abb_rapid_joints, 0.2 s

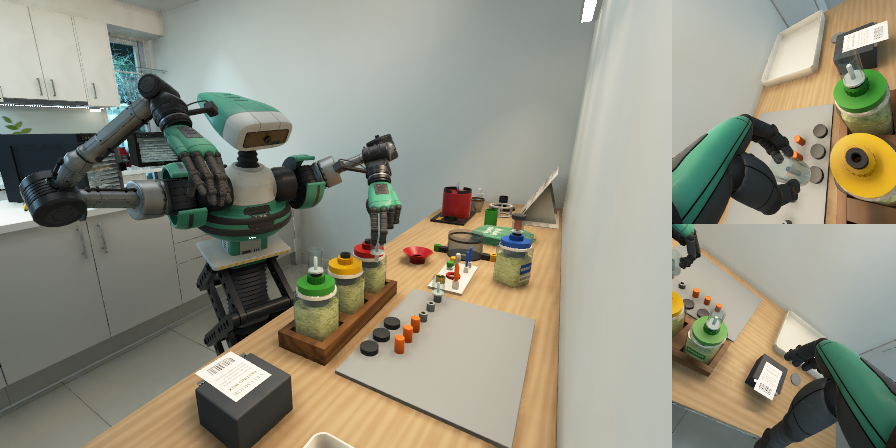R joints 116 70 -57 118 -84 98 -146, 424 -240 366, 0 -1 -100, 96 27 0, 96, tips 15 -12 123, 21 106 124, 4 106 125, -13 107 122, -28 104 102. L joints 138 53 -113 110 99 -54 22, 533 125 227, 1 0 -100, -82 57 -1, 27, tips 15 -26 124, 24 -68 125, 6 -68 124, -10 -41 56, -22 -41 52. Torso joints 191. Base. Camera 1115 -442 491, -77 58 -27, 61 79 -1
T_ROB_R: MoveAbsJ [115.7,70.1,-56.9,117.9,-84.1,98.3,-145.9], vmax, fine, tool0;
T_ROB_R: g_MoveTo 96.0;
T_ROB_R: Set_thumb [15.0,-12.0,123.1];
T_ROB_R: Set_index [21.1,105.7,124.2];
T_ROB_R: Set_middle [4.0,106.3,125.3];
T_ROB_R: Set_ring [-12.5,106.7,121.6];
T_ROB_R: Set_little [-28.1,104.4,102.2];
T_ROB_L: MoveAbsJ [137.6,53.0,-113.3,109.6,98.7,-54.3,21.6], vmax, fine, tool0;
T_ROB_L: g_MoveTo 26.7;
T_ROB_L: Set_thumb [14.8,-26.2,123.6];
T_ROB_L: Set_index [23.8,-67.7,124.8];
T_ROB_L: Set_middle [5.9,-68.0,124.3];
T_ROB_L: Set_ring [-9.7,-41.5,56.4];
T_ROB_L: Set_little [-21.7,-41.1,51.6];
Set_torso [191.2];
Set_base [0.0,0.0,0.0];

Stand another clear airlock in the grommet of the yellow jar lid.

T_ROB_R: MoveAbsJ [115.7,70.0,-56.9,117.9,-84.2,98.3,-145.9], vmax, fine, tool0;
T_ROB_L: MoveAbsJ [139.3,51.9,-109.0,111.7,104.0,-57.4,19.1], vmax, fine, tool0;
T_ROB_L: g_MoveTo 12.1;
T_ROB_L: Set_thumb [15.9,-41.1,119.6];
T_ROB_L: Set_index [22.7,-60.1,122.9];
T_ROB_L: Set_middle [5.9,-62.4,122.6];
T_ROB_L: Set_ring [-9.7,-42.0,56.0];
T_ROB_L: Set_little [-21.1,-40.7,51.8];
Set_base [0.0,0.2,0.0];
